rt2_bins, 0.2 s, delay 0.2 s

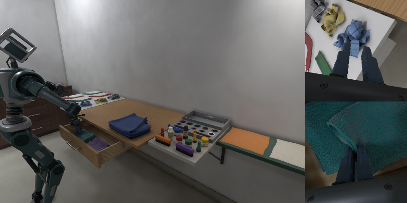R 334 -166 740, 11 -19 -98, 0 -98 19, 6. L 456 270 992, 79 -19 -58, -61 -28 -74, 20. Base. Camera -189 -1526 1403, 71 64 -29, 66 -75 -1

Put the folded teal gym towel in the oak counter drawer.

0 130 134 129 131 128 126 243 128 128 128 128 128 128 209 128 128 128
